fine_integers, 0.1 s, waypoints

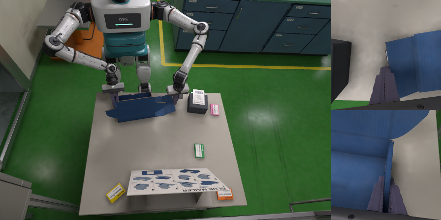R 533 -104 820, 68 2 -73, 4 -100 1, 9. L 525 271 820, 0 1 -100, 3 -100 -1, 0. Base. Camera 1166 -18 1885, -48 17 -86, 19 98 9
53297,-10359,81978,-29152,-603,-11471,946,52512,27097,82034,-31355,-505,76,0,0,0,0

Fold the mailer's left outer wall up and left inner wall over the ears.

53280,-10316,81256,-29185,-609,-11412,899,52723,24045,85087,-31372,-571,-22,500,6,-10,-6
